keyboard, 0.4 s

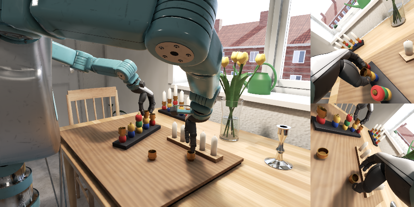R 123 290 642, 0 100 0, 4 0 100, 52, tips 15 13 124, 24 80 125, 7 81 125. L -42 247 903, 1 100 -1, -60 0 -80, 35, tips 16 -22 124, 24 -72 125, 7 -72 125. Base. Camera 374, 0 23 97, 100 0 0

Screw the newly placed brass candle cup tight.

R> x1 L> q44
